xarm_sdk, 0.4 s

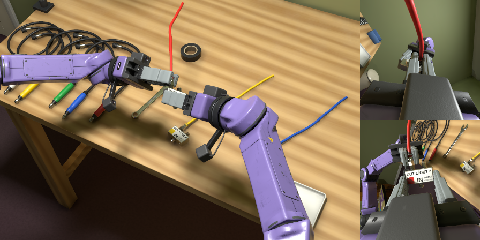R 575 46 1054, 4 91 -40, 61 -34 -71, 54. L 600 92 1073, 15 -95 28, -52 16 84, 11. Camera 92 -438 1865, 43 44 -79, 63 -77 -8
right.set_servo_cartesian([574.8, 46.4, 1054.2, -119.4, -35.0, 15.5])
right.set_gripper_position(488)
left.set_servo_cartesian([600.3, 92.0, 1072.8, 71.7, -28.2, 18.1])
left.set_gripper_position(96)

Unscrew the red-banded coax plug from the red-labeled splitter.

right.set_servo_cartesian([574.7, 46.8, 1053.7, -120.1, -34.8, 15.5])
right.set_gripper_position(399)
left.set_servo_cartesian([599.2, 91.9, 1076.7, 101.2, -17.2, 17.4])
left.set_gripper_position(66)
